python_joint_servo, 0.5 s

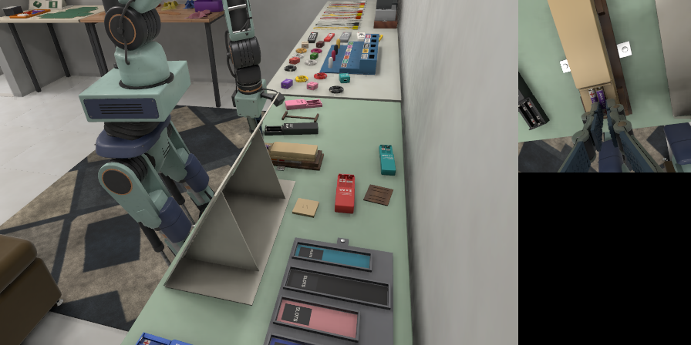R joints 8 33 -6 140 61 16 -63, 333 -18 59, 3 19 -98, -17 -97 -19, 8. Torso joints 417. Base. Camera 472 -951 588, -13 82 -56, 99 11 -6
arm.servo_j([0.146, 0.573, -0.097, 2.442, 1.066, 0.282, -1.107])
arm.gripper.move(0.008)
torso.move(0.417)
base.move(0.000, 0.000, 0.000)

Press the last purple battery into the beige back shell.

arm.servo_j([0.147, 0.573, -0.096, 2.442, 1.067, 0.281, -1.107])
arm.gripper.move(0.014)
